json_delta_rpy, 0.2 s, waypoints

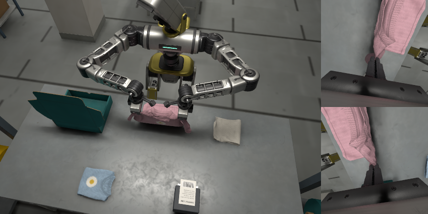R 404 -123 179, -1 0 -100, 100 -1 -1, 2. L 403 108 179, 0 0 -100, -100 1 0, 3. Base. Camera 1004 83 1207, -53 -8 -84, -15 99 0

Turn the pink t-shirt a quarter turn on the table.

{"right": {"position": {"x": 14.2, "y": -0.5, "z": -14.0}, "rotation": {"roll": 0.2, "pitch": -0.5, "yaw": 0.1}, "grip": 0.04}, "left": {"position": {"x": 14.4, "y": 0.6, "z": -14.0}, "rotation": {"roll": 0.0, "pitch": -0.1, "yaw": 0.1}, "grip": 0.04}}
